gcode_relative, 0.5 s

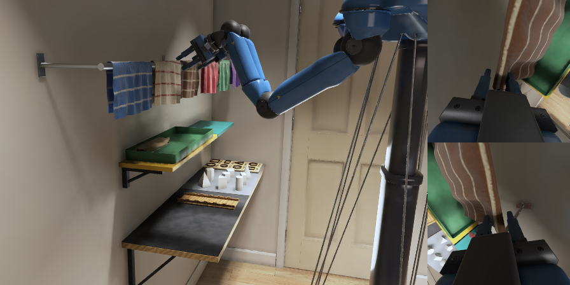R 701 -190 1443, 84 -2 -54, 54 -1 84, 37. L 706 -3 1444, 84 -1 -54, -54 1 -84, 36. Base. Camera 213 1439 1468, 24 -95 -22, -97 -25 2

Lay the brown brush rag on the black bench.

T1 G91 G1 X0.4 Y-0.1 Z-0.4 A0.0 B0.0 C0.0 S28.7
T2 G91 G1 X-0.2 Y0.7 Z0.6 A0.0 B0.0 C0.0 S27.8
